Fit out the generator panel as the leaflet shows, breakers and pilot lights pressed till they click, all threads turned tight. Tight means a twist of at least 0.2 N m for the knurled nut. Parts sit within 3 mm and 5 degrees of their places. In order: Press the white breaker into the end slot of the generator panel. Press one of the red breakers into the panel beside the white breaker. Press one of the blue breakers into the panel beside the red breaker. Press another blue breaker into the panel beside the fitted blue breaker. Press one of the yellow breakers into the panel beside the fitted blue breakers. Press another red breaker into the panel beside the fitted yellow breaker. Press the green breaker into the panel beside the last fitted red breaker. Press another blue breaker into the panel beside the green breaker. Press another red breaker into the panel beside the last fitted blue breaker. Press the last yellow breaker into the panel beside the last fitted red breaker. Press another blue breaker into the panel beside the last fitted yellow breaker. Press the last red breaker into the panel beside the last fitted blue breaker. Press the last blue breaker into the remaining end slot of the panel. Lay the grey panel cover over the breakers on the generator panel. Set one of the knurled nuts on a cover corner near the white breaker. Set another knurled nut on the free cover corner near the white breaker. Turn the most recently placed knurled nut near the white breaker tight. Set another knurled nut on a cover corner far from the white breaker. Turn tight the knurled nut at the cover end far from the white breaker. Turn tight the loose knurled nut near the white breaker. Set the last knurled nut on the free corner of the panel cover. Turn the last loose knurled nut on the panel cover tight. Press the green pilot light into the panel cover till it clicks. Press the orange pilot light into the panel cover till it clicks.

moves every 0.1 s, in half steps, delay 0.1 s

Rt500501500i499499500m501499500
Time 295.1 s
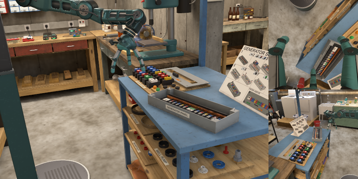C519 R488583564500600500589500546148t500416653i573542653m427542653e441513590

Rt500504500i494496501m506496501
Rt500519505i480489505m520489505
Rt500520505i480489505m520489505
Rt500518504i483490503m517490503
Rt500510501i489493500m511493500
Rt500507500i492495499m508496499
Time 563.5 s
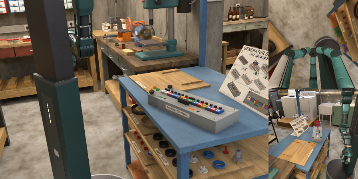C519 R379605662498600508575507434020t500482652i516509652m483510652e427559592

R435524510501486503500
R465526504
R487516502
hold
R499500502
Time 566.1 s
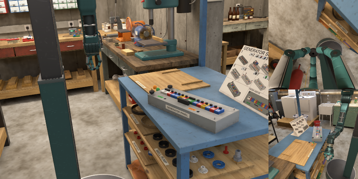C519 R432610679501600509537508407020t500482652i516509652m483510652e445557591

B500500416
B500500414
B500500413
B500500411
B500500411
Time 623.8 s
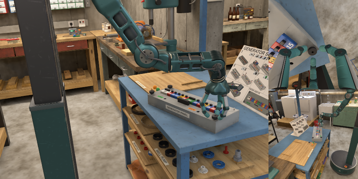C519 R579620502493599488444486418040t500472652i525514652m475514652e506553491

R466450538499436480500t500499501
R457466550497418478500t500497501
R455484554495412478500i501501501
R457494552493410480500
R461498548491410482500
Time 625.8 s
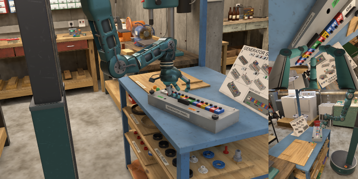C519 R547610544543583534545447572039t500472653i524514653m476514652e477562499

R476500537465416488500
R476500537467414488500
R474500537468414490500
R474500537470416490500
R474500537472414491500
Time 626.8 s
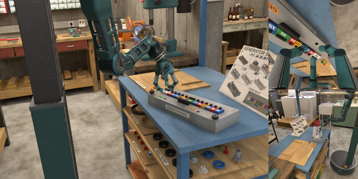C519 R533610563509597524413495549039t500472653i524514653m476514652e475562504

R470502544480412495500
R468502544480412497500
R468500546482410497500
R463502550482410499500
R463506552484414501500
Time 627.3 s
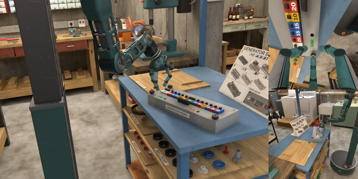C519 R524610575499600508404501471039t500472653i524514653m476514652e476561509

R465514548486424503500
R472520543488436505500
R480522529490452505500
R489522515494468504500
R496514504498484502500
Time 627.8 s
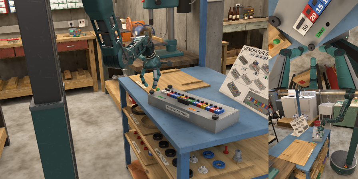C519 R517615585495600493436492423039t500472653i524514653m476514652e479558516

R498506500
hold
R500500498
R502500500t500503500i498499500m501499501
R502510500t500504499i496497498m503498499
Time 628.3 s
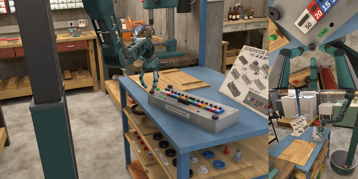C519 R516616585495600493440491421039t500472653i524514653m476514652e479558516

R502520502t500510497i488493495m511494496
R502526502t500501500i499500500m501500500
R502528500t500497501
R500522500
R500514500
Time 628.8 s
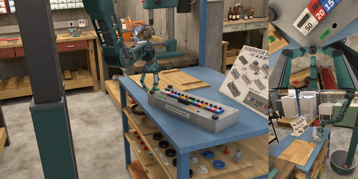C519 R517622585495600493440491421031t500476652i520512652m479512652e479558517

R500508500
R500504500
R500500500
hold
Rt500503500i498499500m502499500
Rt500505500i496498500m504498500
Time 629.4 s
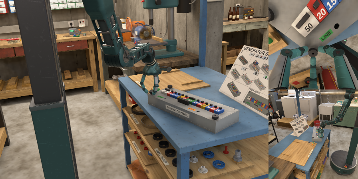C519 R517623585495600493440491421033t500475652i521512652m479512652e479558517

R500500500500504500500t500505500
R500500500500510500500t500505500i496498500m504498500
R500500500500516500500t500499500i496498500m504498500
R500500498500534500500i501500500m504498500
R500500498500554500500t500505498i496498498m504498498
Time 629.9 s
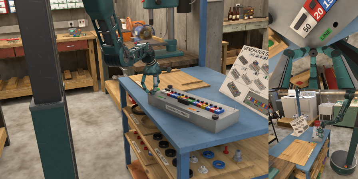C519 R517623585494600494429491430025t500478653i518510653m483510653e479558518

R500500498500580500500t500514494i488493493m512493493
R500500500498602500500i487492493m512493493
R500500500498612500500t500515494i486492493m514491492
R500500500500614500500t500517493i485491492m517490490
R500500498500614500500t500518492i483490490m519488489
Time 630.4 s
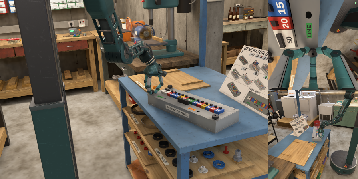C519 R516623585491600501401491509021t500480652i515509651m484509652e480554526

R500500498500614500500t500520490i481488488m521487486
R500500498498614500500t500521490i480488488m522486486
R500500498498614502500m522486486
R500498498500614502500i480488488m522486486
R500498498500614502500
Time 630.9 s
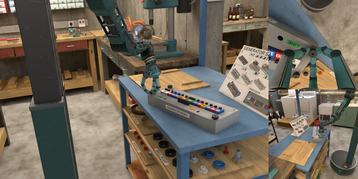C519 R516623586496600509457491590021t500480652i515509651m484509652e486545538

R500500498500614502500
R498498498500614500500
R498498498500616500500t500520490i479487487m522486485
R498500498500614502500
R498500498500614502500i479487487m522486485
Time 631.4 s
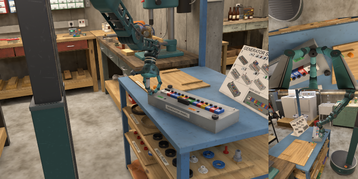C519 R517624586506600507555491583020t500481652i516509652m484509652e494539542

R498498498502614502500m522486485
R498500498502614500500m522486485
R498500500502614500500i479487486m522486485
R498500500502616500500i479487486m522486486
R498500500502616500500i479487486m522486485
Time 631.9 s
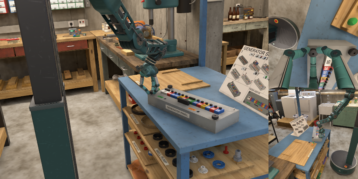C519 R517624586509600499600491497020t500481652i516509652m484509652e494546533

R498500500502616500500i479487486m522486485
R498500500502616498500i479487486m522486485
R498498500502614498500i479487487m522486486
R498498500502614498500i479487487m522486486
R500500500502614498500i479487487m521486486
